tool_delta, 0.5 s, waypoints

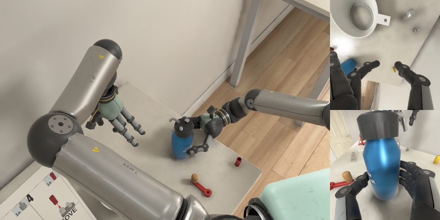R 106 1086 672, -83 10 -55, -55 0 84, 63, tips 0 -42 144, 23 38 146, 0 38 146, -23 38 146. L -126 964 646, 1 100 0, -89 1 46, 34, tips 0 32 144, 23 -102 130, 0 -20 145, -23 -100 132. Base. Camera 1139, 3 80 59, 100 -4 0

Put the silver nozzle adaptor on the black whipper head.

R500500500500500500485t500534491i500481496m500481496r500481496 L537558530499500420502t500496500i500500499m500495501r500497497 B500500500
